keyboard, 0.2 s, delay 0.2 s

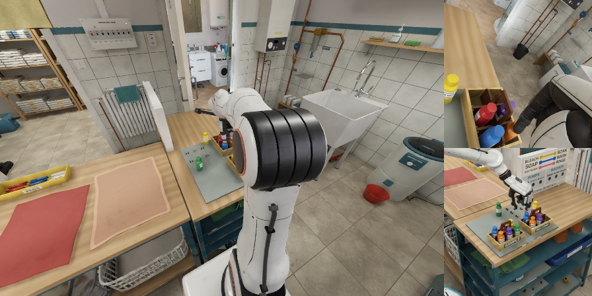R 25 513 688, 2 100 1, 31 -1 95, 23, tips 21 36 176, 22 97 178, 9 63 100, -14 58 90, -30 55 81. Base. Camera 670, 0 65 76, 100 0 0

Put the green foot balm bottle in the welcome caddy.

> a40 f6 s30 e4 x1 middle 0 0 1 ring 0 0 1 little 0 1 1
